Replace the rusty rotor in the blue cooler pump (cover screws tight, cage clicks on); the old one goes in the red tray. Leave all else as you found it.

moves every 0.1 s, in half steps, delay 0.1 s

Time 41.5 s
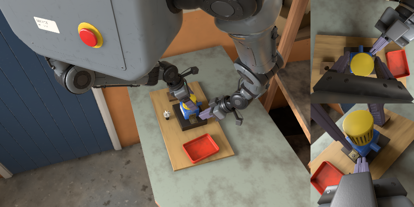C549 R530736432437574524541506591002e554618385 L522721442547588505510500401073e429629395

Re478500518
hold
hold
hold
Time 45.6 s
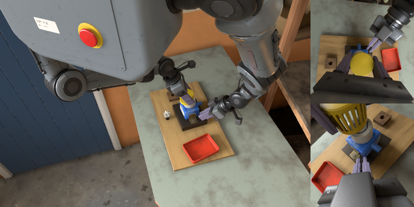C549 R530733432439576522540506591022e561620371 L517711438547588504510500400058e421629387

R526448493495500483535e529502418 L450508464500502500500
R520444493493500480500 L439510454
R512440500491502480500 L429510444500502500500
R497454507491528482500 L420512438500502500500
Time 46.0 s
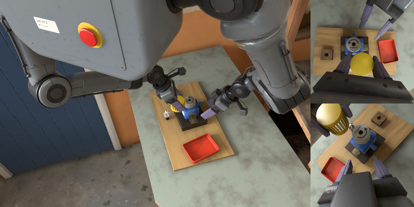C549 R535720431450585519541504591065e568619356 L505712429547588504509500400058e409627378

R489476514491560484500 L420514440500504500500e430476461
R483488517490578486500 L422528441e438478472
R484492521488582488500 L428544448500502500500e453482481
R485496517488584490500 L445564457500502500500e476492496
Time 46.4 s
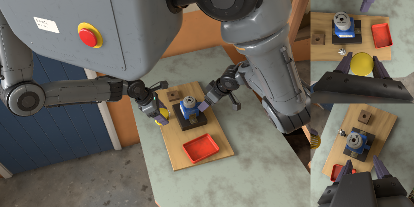C549 R533715434472592529577504563065e561623343 L488717415547588503506500400058e396622370

R485498516485584491500 L459582470e498504512
R483498513483584495500 L475588481e518514524
R481498513484584497500 L487586492e531520532
R480500509484584499500 L494568497
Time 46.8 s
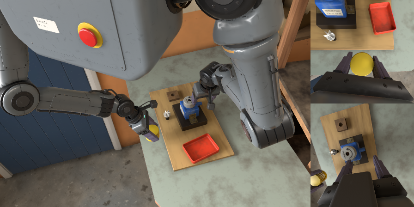C549 R529714437496596528600503504065e546628341 L480735409548588503506500400058e399624375

R478500508481582503500 L496548497
R476500510483582505500 L498532500
R475498512484582507500 L500522502
R476498510486582510500 L502510500
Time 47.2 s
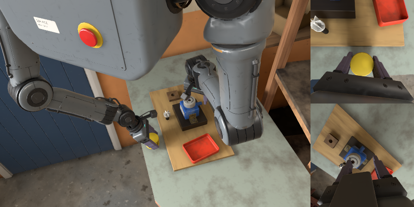C549 R525714439507599513582502443065e532631348 L479745409547588503506500400058e404627379

R473498511488582512500 L500504500
R478500508490570510500
R482498507494556509500
R489498504497536506500
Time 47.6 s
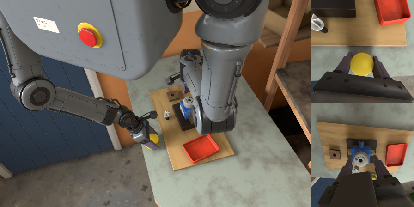C549 R519713441502600501539500408065e521631354 L479745409548588503506500400058e404627379

R493500503497518504500
R500500502500508502500
R500500502500502500500
hold
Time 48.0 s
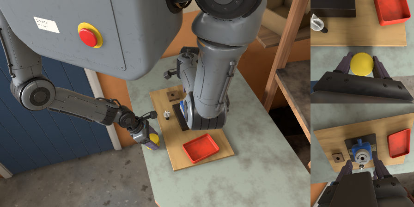C549 R518713441500600500525500403065e519631356 L479745409548588503506500400058e404627379

hold
R502500498
hold
hold
hold
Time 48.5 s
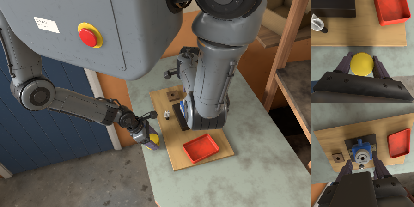C549 R518713441500600500526500403065e520631356 L479745409548588503506500400058e404627379

R502500498
hold
hold
hold
L500500500500500500500
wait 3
R500516500 L500500500500500500515
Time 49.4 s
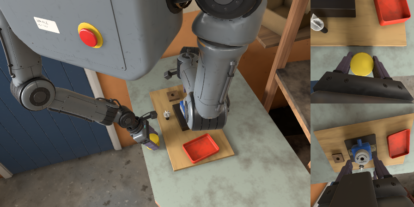C549 R518713441500600500526500403065e520631355 L479745409548588503506500400058e404627379

R500532500
R500536500
R500532500
R500524500
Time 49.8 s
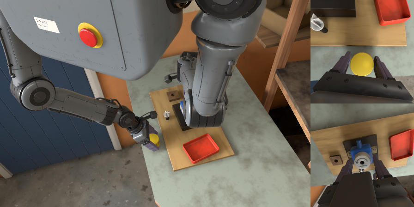C549 R518720441500600500526500403065e518631358 L479745409548588503506500400073e404627379

R500512500
hold
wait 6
R500502500 L500500498
L500500498500500502500
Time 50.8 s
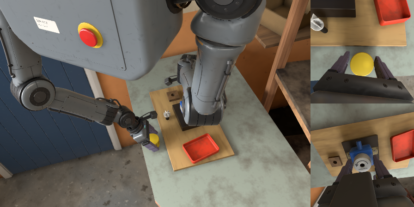C549 R518722441500600500526500403065e518630359 L479745409548588503506500400073e404627379

hold
hold
hold
R498500500500500500475
hold
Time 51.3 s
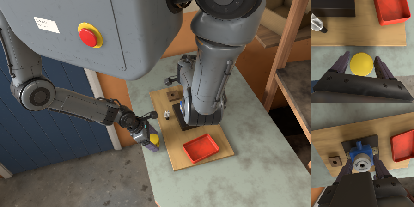C549 R518722441500600500526500403065e518630359 L479745409547588503506500400073e404627379

R500500500
hold
hold
hold
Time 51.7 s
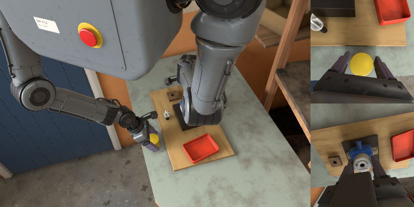C549 R518722441500600500526500403051e518630359 L479745409547588503506500400073e404627379

R500500500500498500500
R500500500500486500500
R500500500500470500500
R500500502500450500500
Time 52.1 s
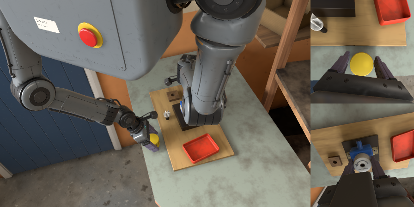C549 R518722441500600500531500405050e519631359 L479745409547588503506500400073e404627379

R500500502500440500500
R500500502500446500500
R500500502500460500500
R500500500500478500500
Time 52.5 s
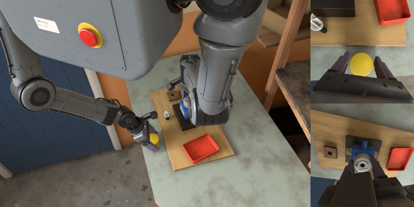C549 R518722441500600500563500423050e523631359 L479745409547588503506500400073e404627379

R500500500500492500500
hold
hold
R500500502500474500500 L500488500
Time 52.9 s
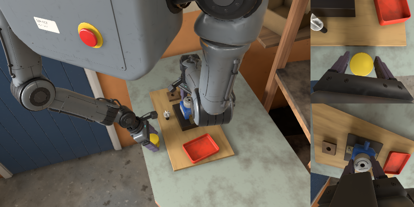C549 R518722441500600500568500427050e524631359 L479745409547588503506500400073e404627379

R500500502500444500500 L502472500
R500500502502418500500 L500452500
R498500502500402500500 L500434500
R498500502500394500500 L500424498e460478466
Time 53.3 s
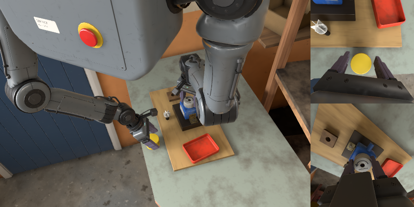C549 R518722441500600500594500466050e530630360 L479737409547588503506500400073e398624373

R498500502502392500500 L500422500
R498500502500392500500 L498422500
R498500502500392500500 L500424500
R498500502502392500500e552482536 L500440500
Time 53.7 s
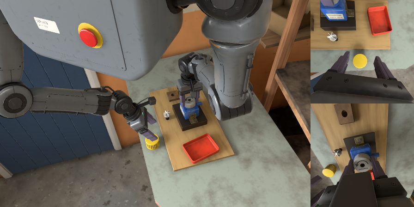C549 R518722441500600500590500544050e539629365 L480720408547588503506500400073e391618366

R498500500500392500500 L500460502
R498500500500392500500 L500482502
R498500500502392500500
R498500500500392500500 L498500500
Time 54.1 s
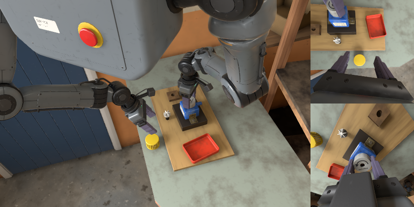C549 R518722441500600500529500596050e549624374 L480712409547588503506500400073e390617364

R498500500500392500500
R498500500502394500500
R498500500500394500500
R498500498500394500500
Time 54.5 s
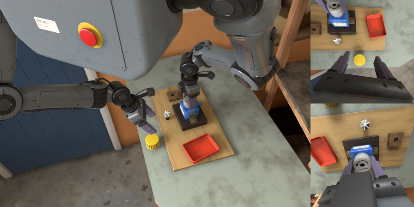C549 R518722441500600500450500587050e555618383 L480712409547588503506500400073e390617364

R498500498500394500500
R500500498500392500500
R500500498500392500500
R500500498500394500500
